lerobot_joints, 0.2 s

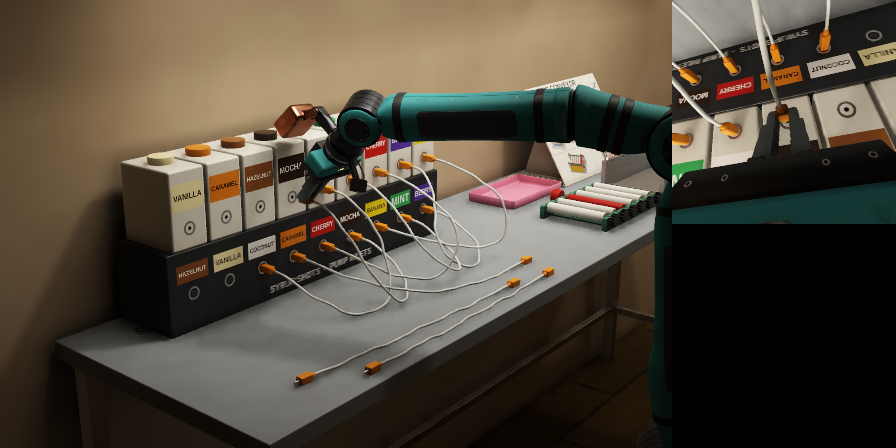R joints -10 -1 95 -18 48 28, 783 70 213, 65 -13 -75, 19 98 0, 14. Camera -175 1549 700, 49 -82 -30, -86 -51 -2
{"j1.pos": -9.7, "j2.pos": -1.2, "j3.pos": 95.0, "j4.pos": -18.4, "j5.pos": 48.3, "j6.pos": 28.1, "grip.pos": 13}

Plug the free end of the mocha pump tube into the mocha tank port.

{"j1.pos": -9.5, "j2.pos": -0.5, "j3.pos": 94.4, "j4.pos": -18.2, "j5.pos": 48.2, "j6.pos": 27.8, "grip.pos": 0}
